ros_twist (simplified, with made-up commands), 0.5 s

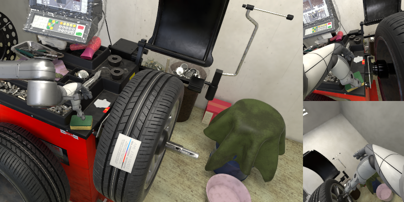R 665 -10 893, -17 99 -2, 94 16 30, 104, tips 9 -10 133, 25 112 135, 7 113 135, -11 113 131. L 283 596 797, 37 14 -92, -2 -99 -15, 83, tips 10 -1 134, 25 -101 136, 6 -100 135, -11 -102 131. Camera 413 -66 1428, 13 74 -66, 99 -7 12

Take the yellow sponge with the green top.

right_twist: {linear: {x: 0.000, y: 0.000, z: 0.000}, angular: {x: 0.00, y: 0.00, z: 0.00}}
right_gripper: {position: 0.104}
right_thumb: {thumb_x: 0.000, thumb_y: 0.000, thumb_z: 0.000}
right_index: {index_x: 0.000, index_y: 0.000, index_z: 0.000}
right_middle: {middle_x: 0.000, middle_y: 0.000, middle_z: 0.000}
right_ring: {ring_x: 0.000, ring_y: 0.000, ring_z: 0.000}
left_twist: {linear: {x: -0.016, y: 0.004, z: -0.041}, angular: {x: 0.02, y: 0.16, z: -0.04}}
left_gripper: {position: 0.083}
left_thumb: {thumb_x: 0.000, thumb_y: 0.000, thumb_z: 0.000}
left_index: {index_x: 0.000, index_y: 0.000, index_z: 0.000}
left_middle: {middle_x: 0.000, middle_y: 0.000, middle_z: 0.000}
left_ring: {ring_x: 0.000, ring_y: 0.000, ring_z: 0.000}
